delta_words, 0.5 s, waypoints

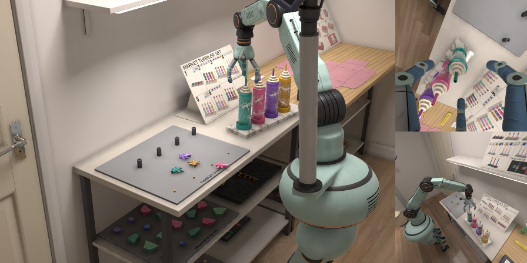R 195 793 2144, 1 100 -1, -80 2 60, 109, tips 0 -65 147, 53 31 147, -53 31 147. Base. Camera 1057, 0 44 90, 100 0 0

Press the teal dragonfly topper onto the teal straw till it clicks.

R left 84 down 37 near 89 tipnear 2 ccw 28 tipright 1 close 37t500514500i481489495m519489495
